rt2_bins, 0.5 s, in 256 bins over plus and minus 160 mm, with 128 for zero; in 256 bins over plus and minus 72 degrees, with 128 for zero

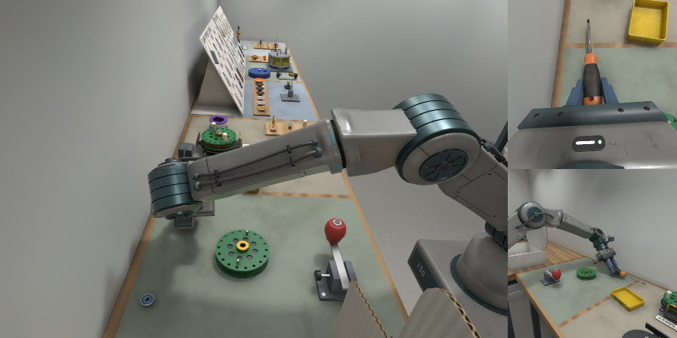R 723 -83 894, 6 -66 -74, -100 -10 0, 33. Camera 615 439 1348, -4 -83 -55, -100 1 6

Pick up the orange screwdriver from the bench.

0 85 155 189 161 131 122 255
